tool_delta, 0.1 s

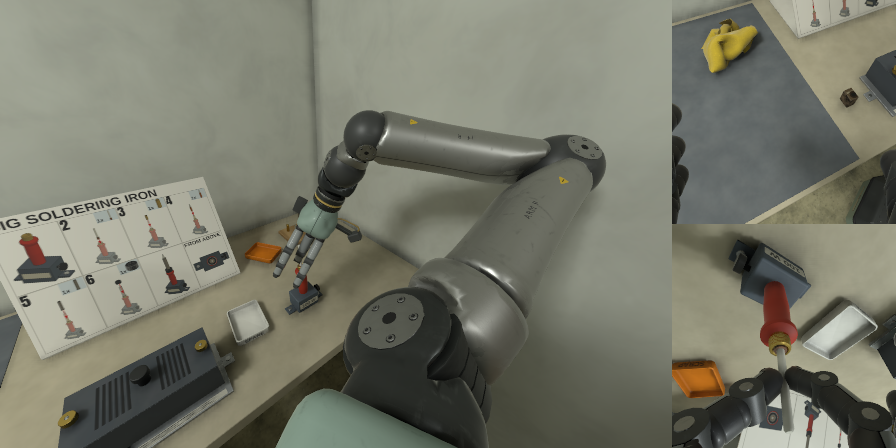R -80 350 443, -41 91 4, -22 -6 -97, 0, tips 0 -9 143, 23 78 145, 0 7 147, -23 78 145. L -575 242 -121, -14 67 73, 99 4 16, 126, tips 0 76 145, 23 -74 147, 0 -74 147, -23 -74 147. Base. Head -67 31. Camera 510, 0 52 86, 100 0 0

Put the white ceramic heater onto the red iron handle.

R500500498500501500501t500518491i500500500m500470482r500500500 L500500500 B500500500
